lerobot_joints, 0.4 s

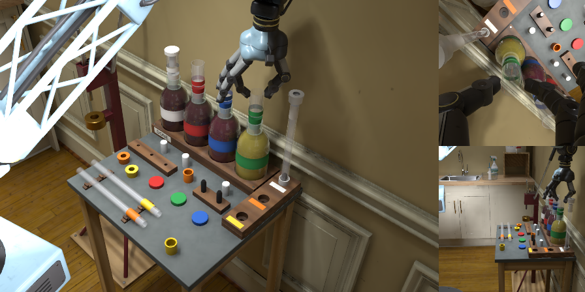R joints 32 46 32 81 -24 60 -116, 814 -159 305, -1 3 -100, -50 86 3, 30, tips 0 -27 174, 30 96 176, 0 26 177, -30 95 176. Torso joints 556. Camera -108 -548 935, 68 37 -63, 49 -87 1
{"j1.pos": 32.3, "j2.pos": 45.8, "j3.pos": 32.0, "j4.pos": 81.5, "j5.pos": -23.9, "j6.pos": 60.5, "j7.pos": -116.4, "grip.pos": 20, "thumb_x.pos": 0.0, "thumb_y.pos": -27.0, "thumb_z.pos": 174.4, "index_x.pos": 30.3, "index_y.pos": 95.8, "index_z.pos": 175.7, "middle_x.pos": 0.0, "middle_y.pos": 26.5, "middle_z.pos": 176.5, "ring_x.pos": -30.3, "ring_y.pos": 95.2, "ring_z.pos": 176.3, "t1.pos": 555.9}

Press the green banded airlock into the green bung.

{"j1.pos": 32.0, "j2.pos": 46.2, "j3.pos": 32.0, "j4.pos": 81.3, "j5.pos": -23.9, "j6.pos": 60.7, "j7.pos": -116.3, "grip.pos": 10, "thumb_x.pos": 0.0, "thumb_y.pos": 4.6, "thumb_z.pos": 160.2, "index_x.pos": 30.3, "index_y.pos": 95.6, "index_z.pos": 175.9, "middle_x.pos": 0.0, "middle_y.pos": -21.5, "middle_z.pos": 151.3, "ring_x.pos": -30.3, "ring_y.pos": 95.1, "ring_z.pos": 176.4, "t1.pos": 555.8}
